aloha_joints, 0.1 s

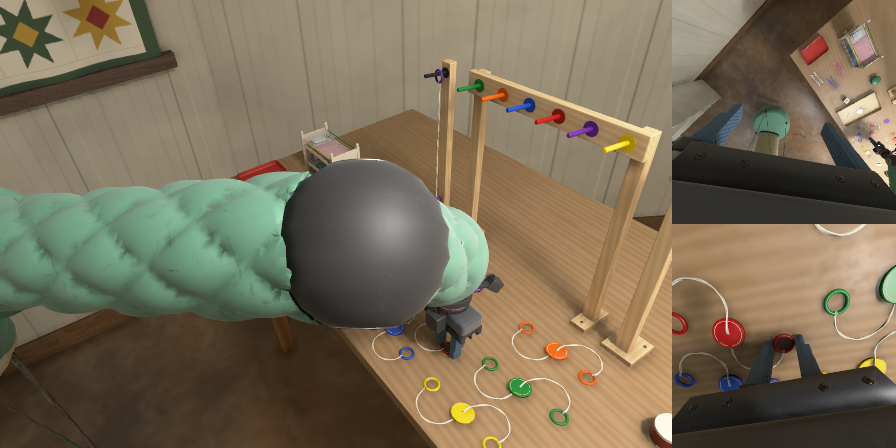R joints 2 104 -45 102 98 -46 42, 466 -796 13, 0 0 -100, -63 -78 0, 30. L joints 124 21 -102 81 -59 96 -122, 806 -3 605, 0 0 -100, 0 -100 0, 110. Torso joints 713. Camera -134 -871 781, 72 33 -61, 34 -93 -10
[2.167, 0.370, -1.785, 1.406, -1.033, 1.674, -2.136, 1.00, 0.040, 1.815, -0.781, 1.781, 1.705, -0.803, 0.729, 0.27, 0.713]

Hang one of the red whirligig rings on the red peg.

[2.167, 0.370, -1.785, 1.406, -1.033, 1.674, -2.136, 1.00, 0.041, 1.815, -0.781, 1.780, 1.707, -0.804, 0.727, 0.00, 0.713]
